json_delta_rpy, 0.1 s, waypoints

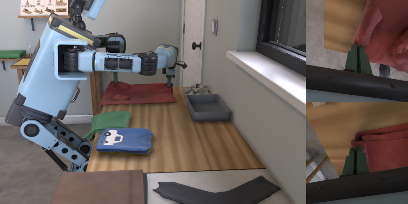R 621 -68 60, 5 23 -97, -28 -93 -24, 3. L 322 46 81, 2 8 -100, -29 -95 -9, 3. Base. Camera -43 -1642 602, 31 88 -36, 94 -34 0

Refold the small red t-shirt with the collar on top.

{"right": {"position": {"x": -2.6, "y": -8.9, "z": 1.8}, "rotation": {"roll": 2.2, "pitch": -0.7, "yaw": 0.0}, "grip": 0.03}, "left": {"position": {"x": -3.2, "y": -10.8, "z": 2.9}, "rotation": {"roll": -1.6, "pitch": 0.7, "yaw": 0.0}, "grip": 0.00}, "base": {"forward": 0.0, "left": -0.1, "turn_left": 0.0}}
